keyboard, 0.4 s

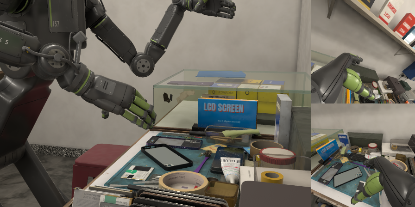R -67 197 797, 20 76 61, 96 -3 -27, 96, tips 15 -12 123, 21 106 124, 4 106 125, -13 107 122, -28 104 102. L 194 -69 1190, -6 32 -94, -99 8 9, 96, tips 15 12 123, 21 -106 124, 4 -106 125, -13 -107 122, -28 -104 102. Base. Camera 349, 0 21 98, 100 1 0

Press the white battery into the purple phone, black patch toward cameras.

R> a17 f10 s17 e1 j1
